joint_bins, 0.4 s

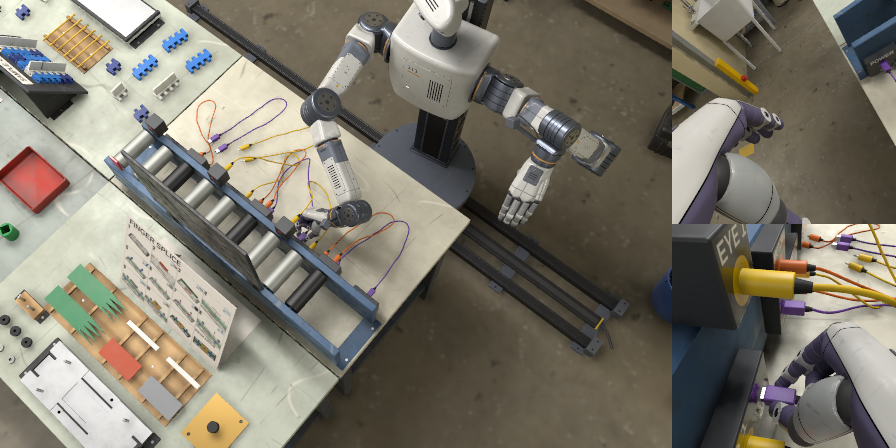R joints 99 -1 -117 58 -109 100 -3, 697 -100 57, 58 -16 -80, -29 -96 -2, 1, tips 12 37 123, 15 60 126, 6 45 62, -10 43 56, -22 42 51. L joints 129 66 -72 91 91 -110 26, 447 399 418, 0 0 -100, -100 0 0, 96, tips 15 12 123, 21 -106 124, 4 -106 125, -13 -107 122, -28 -104 102. Torso joints 573. Base. Camera 1215 407 1880, -31 -22 -93, -52 85 -3

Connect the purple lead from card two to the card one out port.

128 128 129 128 127 129 129 0 127 125 130 127 132 131 128 128 128 128 128 128 128 128 128 128 128 128 128 128 128 128 255 128 128 128 128 128 128 128 128 128 128 128 128 128 128 128 128 128 128 128
